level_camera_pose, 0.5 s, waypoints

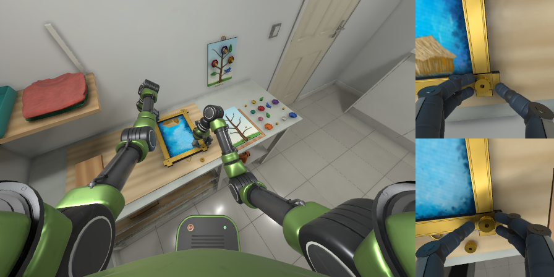R -28 682 429, 3 100 1, 90 -4 43, 31, tips 0 -24 145, 12 24 147, -12 24 147. L -365 682 624, 4 100 0, -96 4 -26, 31, tips 0 24 145, 12 -23 146, -12 -24 147. Base. Head 0 55. Camera 1538, 0 82 57, 100 0 0
R493670357503600501590496543031t500500500i500500500m500500500 L409670406504600500404504474031t500500500i500500500m500500500 B500500500 E500500

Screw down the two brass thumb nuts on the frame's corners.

R493670357504600501591496542020t500505500i500494500m500494500 L409671406504600501403504475021t500495500i500505500m500507500
